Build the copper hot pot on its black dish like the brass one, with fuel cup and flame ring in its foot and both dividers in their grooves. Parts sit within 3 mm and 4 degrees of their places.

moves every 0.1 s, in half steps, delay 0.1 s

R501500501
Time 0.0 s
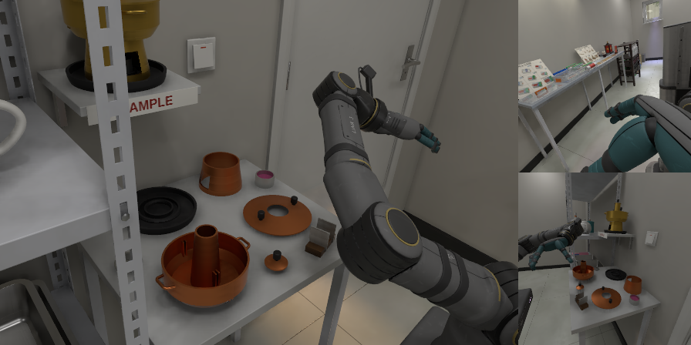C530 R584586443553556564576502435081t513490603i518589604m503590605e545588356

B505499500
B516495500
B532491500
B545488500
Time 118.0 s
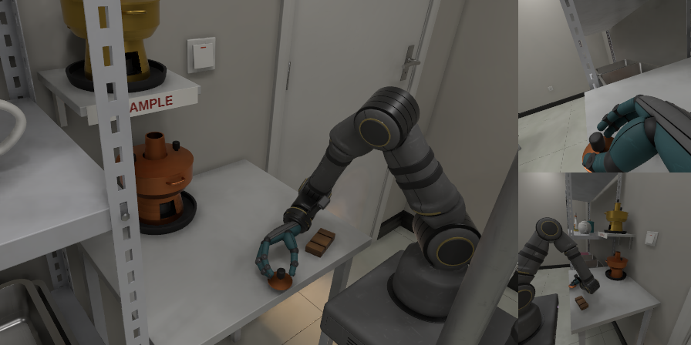C530 R521651408513549414401500485030t512518604i517561605m504561605e558566413

Rt500504500i500497500m500496500
Rt500504500i500497500m500496500
Ri500497500m500496500
Rt500503500i500497500m500496500
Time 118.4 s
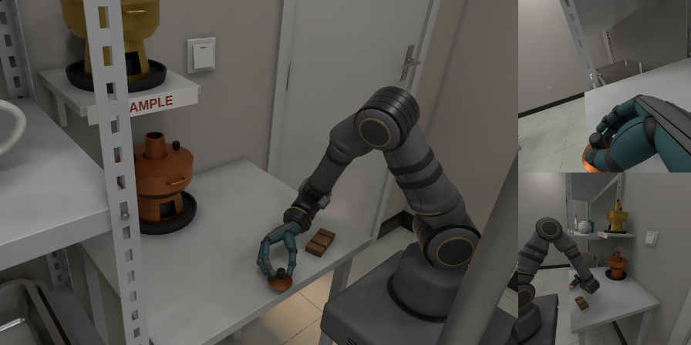C530 R521650408513549414401500485020t513523604i517557605m504556605e558566413

Rt500503500i500497500m500496500
Rt500504500i500497500m500495500
Rt500499500i500497500m500495500
Ri500497501m500494500
Ri500496501m500499500
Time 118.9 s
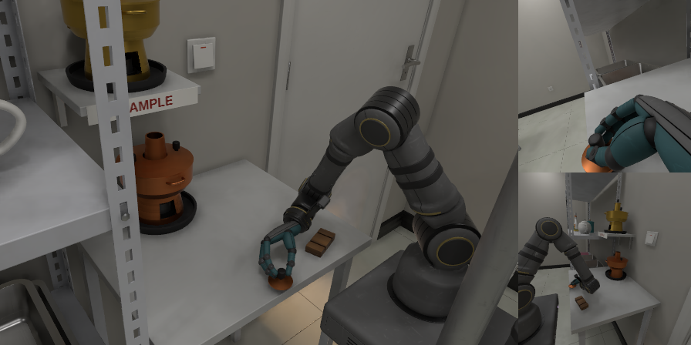C530 R521650408513549414401500485016t512523605i517552605m504551606e558566413

Ri500495500
Ri500493500m500501499
Rt500505499i500496499m500497499
Rt501511497i500494497m500495498
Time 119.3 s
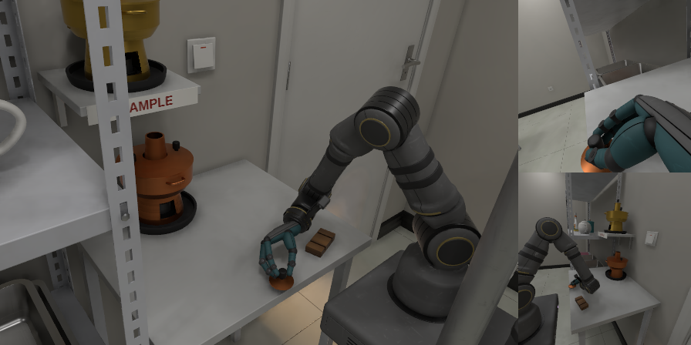C530 R521650408513549414401500485015t513523605i518549607m504551605e558566413

R499498501t501513497i500493497
R486488512t501513497i500493497
R471474523500502500500t501512497
R454456536500506500500t501511497m500496499
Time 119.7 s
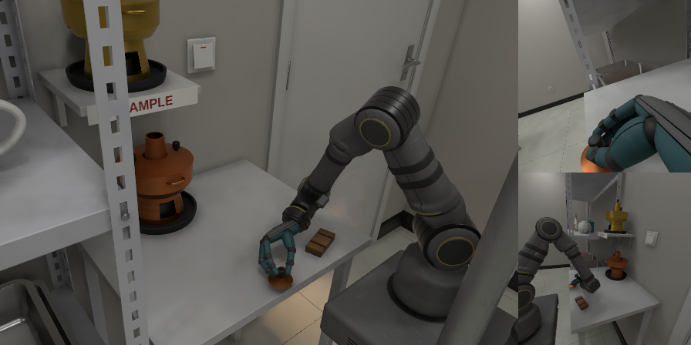C530 R519649409513549414401500485012t513524604i518549606m504550605e558566413

R442440547500514500500e513490498
R432426555500520500500
R428414559500526500500
R425406562500530500500t501513497i499492497
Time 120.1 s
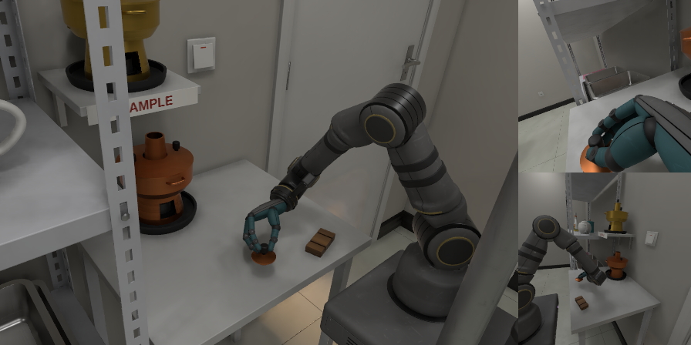C530 R508637418505549413400501495012t513524604i518549606m504549605e561563413

R425402562500534500500t502514496i499491496m500495498
R425402562499536501500t502516495i499490496
R424404561499536501500
R423406562499536501500
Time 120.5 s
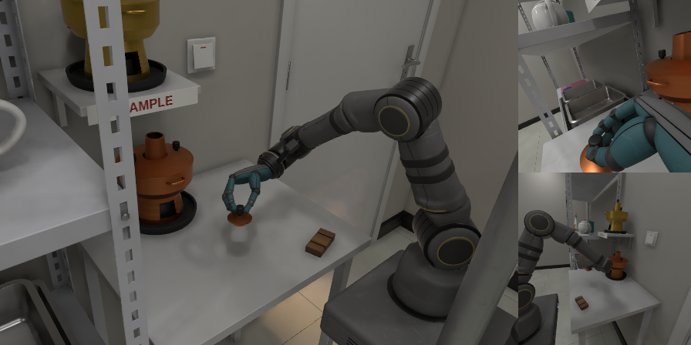C530 R494621428488549414401501515012t513525604i518549605m504549605e567560413

R420408565500536500500t502515495e503500494
R419412567500538500500e491504495
R416416567500538500500
R413422570500536503500
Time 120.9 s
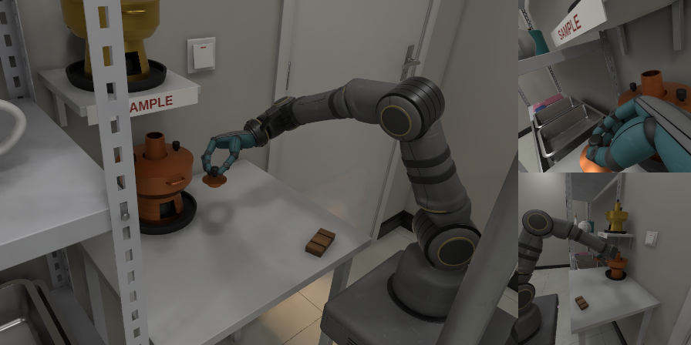C530 R479606439470549418406501535012t513525604i518549605m504549605e566561412

R409430571500536503500
R405440576501536501500
R401452578500534500500
R403470575500532500500
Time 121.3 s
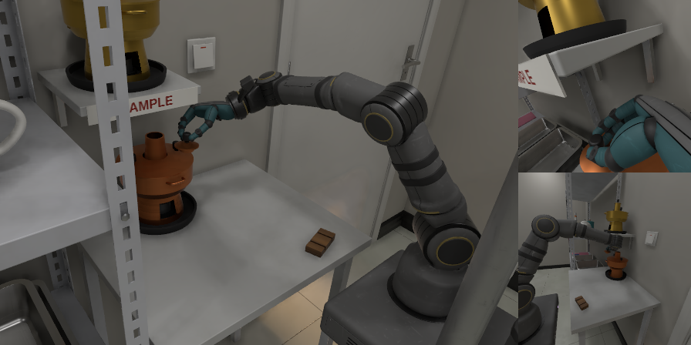C530 R463594452454550426415501553012t513525604i518549605m504549605e558566415

R410488570499528501500
R427506558500522503500e449556530
R444518544500516503500
R467518527
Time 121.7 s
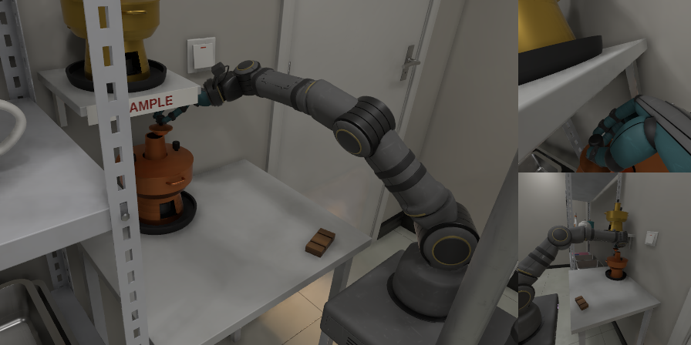C530 R449594462445549433423501564012t513525604i518549605m504549605e550575421

R485512514500506500500
Rt501510497i499492497m500496498
hold
hold
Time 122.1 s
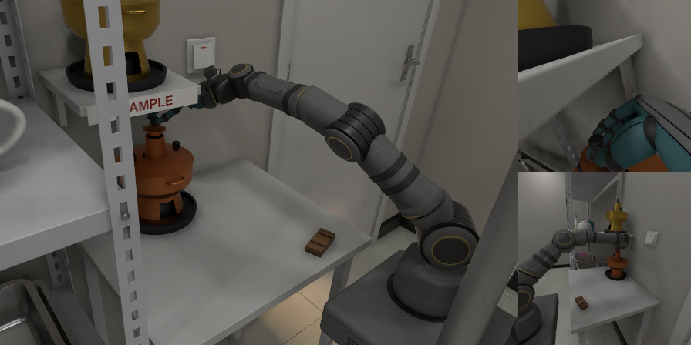C530 R447595464443549434425501566012t513524604i518549605m504549605e548577422

Rt502511497m500497499
R501498501
R501504501503500500500
R500512503508500497500
R499518504510500495500
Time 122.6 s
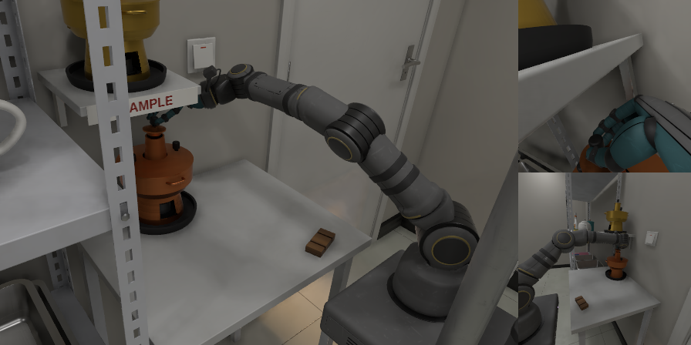C530 R447596464443550435425500566012t513524604i518549605m504549605e548577421

R500518503510500495500
R500512503
R501506501504500498500
hold
